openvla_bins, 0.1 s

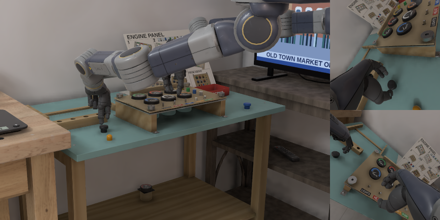R 32 -72 1591, -1 96 28, -59 -23 77, 36, tips 15 22 124, 24 72 126, 7 73 125, -10 40 66, -22 39 59. L -205 26 1548, -1 96 28, -7 28 -96, 42, tips 15 -18 124, 23 -75 125, 6 -75 125, -10 -40 66, -21 -40 59. Base. Camera 500, 1 -96 -27

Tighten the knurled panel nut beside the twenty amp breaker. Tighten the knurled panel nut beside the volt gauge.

122 129 124 128 115 123 95 128 128 128 128 128 128 128 128 128 128 128 128 128 128 128 128 128 128 128 128 128 111 128 128 128 128 128 128 128 128 128 128 128 128 128 128 128 128 128 128
